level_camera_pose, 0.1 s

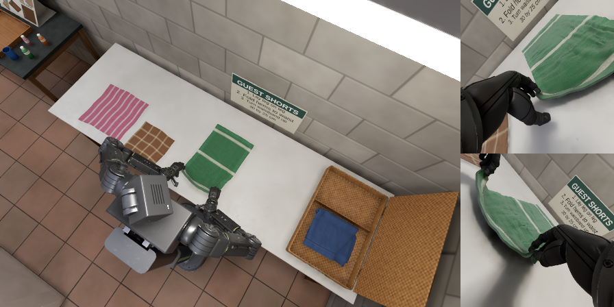R -62 1520 301, 4 98 21, 16 -22 96, 0, tips 12 44 100, 23 48 106, 4 42 103, -10 41 102, -23 43 92. L -267 1506 423, 0 100 -1, -53 -1 -85, 43, tips 12 -11 105, 17 -68 106, 3 -67 105, -10 -68 102, -24 -69 92. Base. Camera 1583, 3 94 34, 100 -3 0
R484880325504598521516478596000t500500500i500500500m500500500r500500500l500500500 L433877356500600499447499415043t500500500i500500500m500500500r500500500l500500500 B500500500

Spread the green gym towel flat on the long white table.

R485883322503597523510477597000t504520487i494482492m500496498l500499500 L430881351498600496447496415044m501499501
